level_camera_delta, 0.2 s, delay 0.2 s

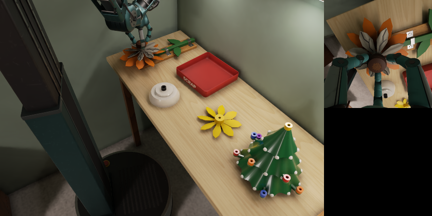R -137 685 1065, 1 100 0, 96 -1 -30, 52, tips 0 -35 152, 28 16 152, -31 18 152. Base. Camera 805, -4 73 68, 100 6 0

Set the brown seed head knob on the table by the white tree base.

R499500498500603500493t500503500i497498500m504498500 B500500500
